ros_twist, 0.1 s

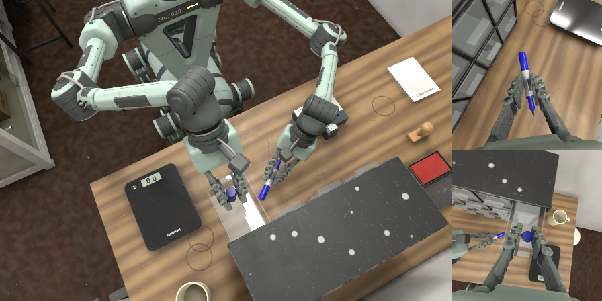R 718 -119 323, 50 0 -87, 0 -100 0, 20. L 669 25 90, 18 -50 -85, -80 -57 17, 17. Camera 845 -171 927, -34 13 -93, 45 89 -4

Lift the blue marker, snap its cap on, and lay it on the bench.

right_twist: {linear: {x: -0.053, y: 0.023, z: 0.044}, angular: {x: 0.26, y: -0.10, z: -0.25}}
right_gripper: {position: 0.000}
left_twist: {linear: {x: -0.010, y: 0.010, z: 0.057}, angular: {x: -0.13, y: 0.24, z: 0.62}}
left_gripper: {position: 0.000}
